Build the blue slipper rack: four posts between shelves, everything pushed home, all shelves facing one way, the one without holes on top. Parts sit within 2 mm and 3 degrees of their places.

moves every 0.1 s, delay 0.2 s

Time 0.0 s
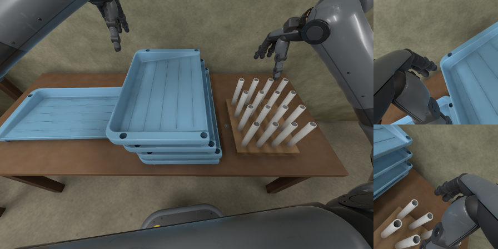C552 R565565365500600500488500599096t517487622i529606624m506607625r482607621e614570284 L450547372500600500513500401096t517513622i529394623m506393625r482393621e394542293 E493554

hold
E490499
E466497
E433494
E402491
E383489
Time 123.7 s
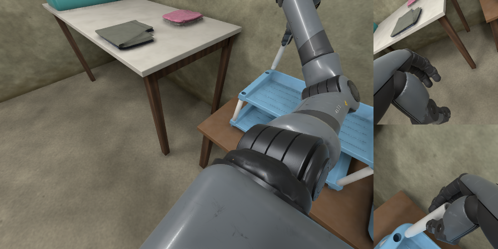C548 R605561426500600499557500582012t517534622i525562624m506562624r486543556e588557327 L373545283500600500467500405047t517485623i526422624m506421624r485422621e385554197 E450550

R487506496502500500500
R486507495502500499500
R488506495502500499500
R494507498
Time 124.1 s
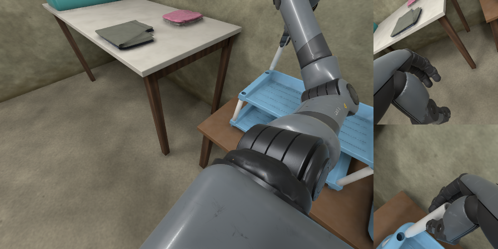C548 R602563425500600501558499582012t517534622i525562624m506562624r486543556e589561325 L373545283500600500467500405047t517485623i526422624m506421624r485422621e385554197 E450550

R500507500
R502506501
R502506500e502500498
R501506500e502500498
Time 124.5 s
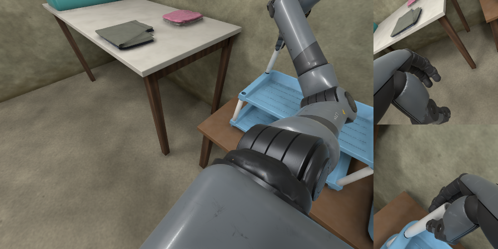C548 R600566425501600503558497582012t517534622i525562624m506562624r486543556e589564324 L373545283500600500467500405047t517485623i526422624m506421624r485422621e385554197 E450550

R501506500e501502498
R500504500e501502498
hold
hold
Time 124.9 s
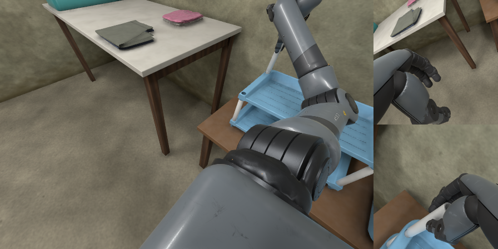C548 R601569425501600503558497582012t517534622i525562624m506562624r486543556e590564323 L373545283500600500467500405047t517485623i526422624m506421624r485422621e385554197 E450550

hold
R500502500t506534484i498480492m500479489
R500505500t502512496i499493498m500492497
R500505500t500499500i500501500m500501500
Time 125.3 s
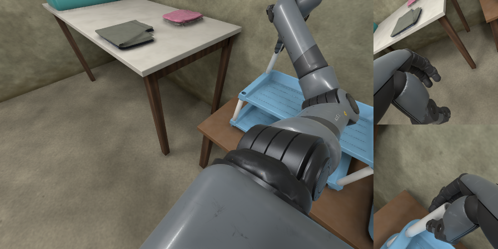C548 R600568425501600503558497582012t517534622i525562624m506562624r486543556e590564323 L373545283500600500467500405047t517485623i526422624m506421624r485422621e385554197 E450550

R500505500i500501500m500502500
R500508500502500499500t500499500i500502500m500502500
R500511500504500497500i500502500m500502500
R501515500505500496500t500494500i501506500m500505500r500499502
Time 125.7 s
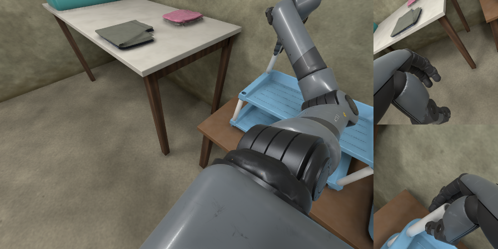C548 R600571425501600503558497582017t517531623i525564625m506564624r486543556e590566322 L373545283500600500467500405047t517485623i526422624m506421624r485422621e385554197 E450550

R500517501506500495500t500486500i501511500m500513500r500499505
R500517501506500496500m500511500r500499505
R500514500505500497500t500492501m500506500r500499505
R500513500r500499505
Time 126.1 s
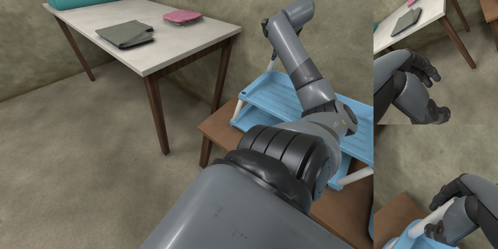C548 R601577425508599511557487581034t517522623i526573625m506574624r487542559e591572317 L373545283500600500467500405047t517485623i526422624m506421624r485422621e385554197 E450550

R500513500m500499500r500499505
R500515500
R501519500
R502520501
